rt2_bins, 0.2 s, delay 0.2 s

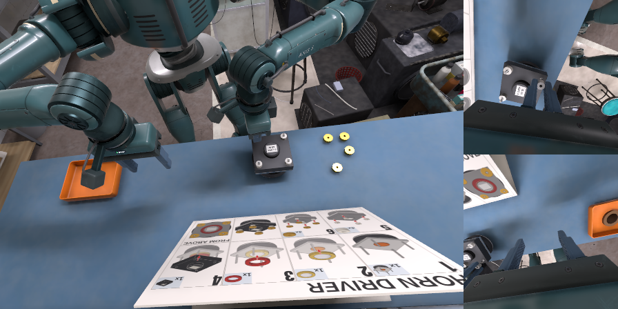R 426 -189 164, 0 -1 -100, -36 -93 1, 68. L 431 65 99, -1 0 -100, -96 27 1, 15. Base. Camera 705 -56 587, -45 8 -89, 41 90 -13

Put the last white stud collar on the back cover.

0 128 128 128 128 128 128 98 128 128 124 128 128 128 235 128 128 128
